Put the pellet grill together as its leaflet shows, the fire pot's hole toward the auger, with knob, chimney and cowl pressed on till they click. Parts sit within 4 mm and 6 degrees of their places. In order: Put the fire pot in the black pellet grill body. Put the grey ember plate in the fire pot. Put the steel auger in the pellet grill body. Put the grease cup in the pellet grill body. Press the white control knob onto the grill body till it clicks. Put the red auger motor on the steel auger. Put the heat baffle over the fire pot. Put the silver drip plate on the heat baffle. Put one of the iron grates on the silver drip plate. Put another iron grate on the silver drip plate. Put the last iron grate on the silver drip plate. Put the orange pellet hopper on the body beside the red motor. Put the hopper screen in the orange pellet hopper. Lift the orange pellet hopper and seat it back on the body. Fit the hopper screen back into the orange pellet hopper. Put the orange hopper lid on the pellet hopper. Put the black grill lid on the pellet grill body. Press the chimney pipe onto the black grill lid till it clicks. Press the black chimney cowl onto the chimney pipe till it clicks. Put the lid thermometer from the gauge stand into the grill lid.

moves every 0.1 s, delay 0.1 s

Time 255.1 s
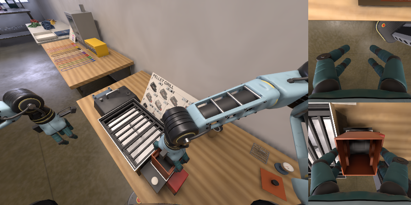C547 R512609287499600499569500427084t519449631i519549631m481549631r481449631e586535298 L401612311500600500569500427044t519530631i519470631m481470631r481530631e370554240 E500547

R501505499
R501505499
R501506499
R501506499
R501505499
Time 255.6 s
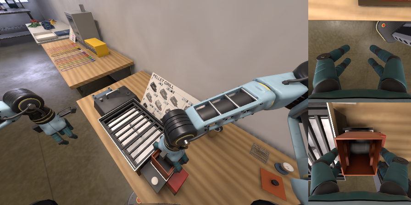C547 R512611287499600499569500427084t519449631i519549631m481549631r481449631e585536299 L401612311500600500569500427044t519530631i519470631m481470631r481530631e370554240 E500547

hold
R501499499
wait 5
R501500499t500514501i500478500m500478500r500522501
Rt500505501i500492501m500492501r500508501
Rt500499500i500501500m500501500r500499500
Rt500497500i500503500m500503500r500497500
Rt500495500i500504500m500504500r500495500
Rt500492500i500509500m500509500r500492500
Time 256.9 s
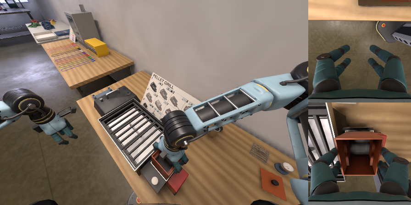C547 R512612287499600499569500427091t519446631i519553631m481553631r481446631e585536299 L401612311500600500569500427044t519530631i519470631m481470631r481530631e370554240 E500547

Rt500494500i500507500r500495500
Rt500497500m500505500
L501498499
R501498499t500501500 L501493499
R501495499 L501485499
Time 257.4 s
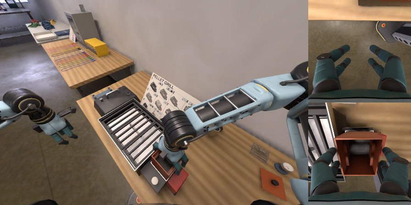C547 R512612287499600499569500427104t519440631i519560631m481560631r481441631e585536299 L401612311500600500569500427044t519530631i519470631m481470631r481530631e370554240 E500547

R501483499 L501479499
R501470499 L501477499
R501457499 L501482499
R501451498
R501458498500499500500
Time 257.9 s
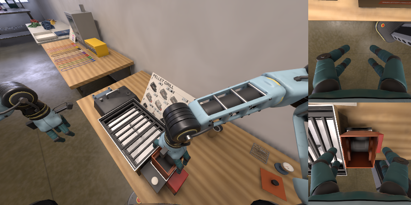C547 R512602287499600500569501427103t519441631i519560631m481560631r481441631e587532297 L401605311500600500569500427044t519530631i519470631m481470631r481530631e370553240 E500547

R501469498 L501497499
R501482499
hold
hold
hold
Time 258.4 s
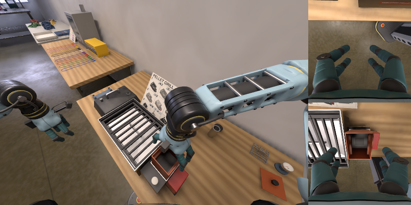C547 R512594287499600500569501428103t519441631i519560631m481560631r481441631e588529295 L401604311500600500569500427044t519530631i519470631m481470631r481530631e370553240 E500547

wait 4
L502499499
R502500499
hold
hold
R501500499
hold
hold
B501499496
B502498484
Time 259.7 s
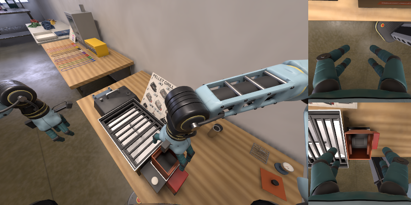C547 R512594287499600500569500428103t519441631i519560631m481560631r481441631e589529295 L401604311500600500569500427044t519530631i519470631m481470631r481530631e370553241 E500547

L502499499 B504495466
B507493449
B509491439
B509491436
B507492441
